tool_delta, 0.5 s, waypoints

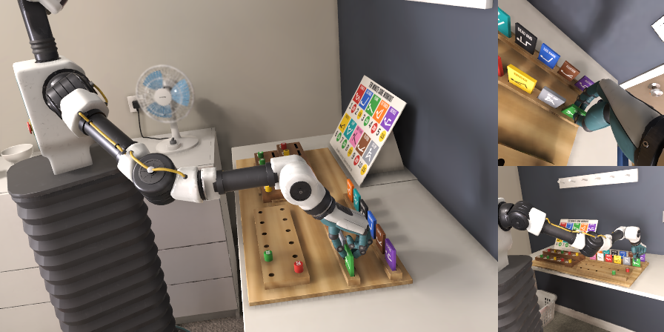R 156 598 839, 0 100 0, 100 0 6, 11, tips 15 33 124, 24 59 125, 7 59 125, -10 40 66, -21 39 60. Base. Camera 1574, -5 39 92, 99 12 0

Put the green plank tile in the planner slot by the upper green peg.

R500499494500500500489t500502500i500495500m499495500r500500500l500500500
